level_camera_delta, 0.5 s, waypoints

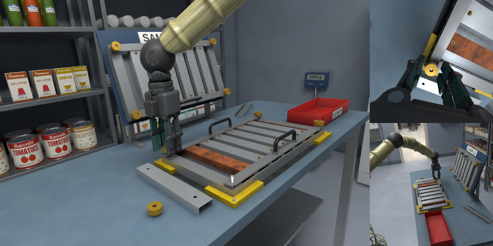R -69 233 588, -1 100 0, 75 1 -66, 40. Base. Camera 295, -2 29 96, 100 8 0

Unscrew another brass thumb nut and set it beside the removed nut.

R500500500500496500481 B500500500
